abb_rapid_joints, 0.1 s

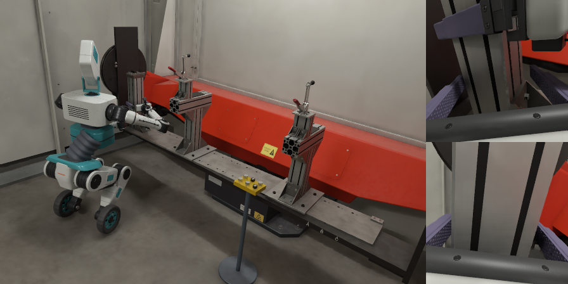R joints 60 38 -69 96 -46 9 -67, 592 41 221, 47 88 0, 88 -47 0, 128. L joints 39 4 -77 100 -49 -95 -102, 544 2 127, 98 19 -3, 19 -98 0, 128. Torso joints 38. Base. Camera -1539 -1500 1043, 85 33 -41, 39 -92 7
T_ROB_R: MoveAbsJ [60.0,37.8,-68.7,96.1,-45.8,9.3,-66.6], vmax, fine, tool0;
T_ROB_R: g_MoveTo 128.0;
T_ROB_L: MoveAbsJ [38.6,4.0,-77.3,99.6,-49.5,-95.1,-102.4], vmax, fine, tool0;
T_ROB_L: g_MoveTo 128.0;
Set_torso [38.1];
Set_base [0.0,0.0,0.0];

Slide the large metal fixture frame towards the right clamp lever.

T_ROB_R: MoveAbsJ [58.6,38.0,-65.4,92.5,-45.6,10.4,-68.0], vmax, fine, tool0;
T_ROB_L: MoveAbsJ [39.7,3.3,-77.6,98.5,-47.8,-90.8,-102.3], vmax, fine, tool0;
Set_base [0.0,-0.1,0.0];
